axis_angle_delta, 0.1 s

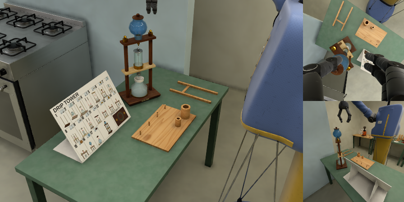R 753 -246 592, 2 2 -100, -39 92 1, 60, tips 0 -42 176, 15 40 178, -15 41 178. Base. Camera 12 1191 1136, 38 -73 -57, -89 -46 0

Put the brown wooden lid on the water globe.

position: -4.7 1.7 -0.6; rotation: 0.36 0.93 0.11 0.8; gripper: 6.0; thumb: 0.0 0.0 0.0; index: 0.0 0.0 0.0; middle: 0.0 0.0 0.0
base: 0.0 0.0 0.0
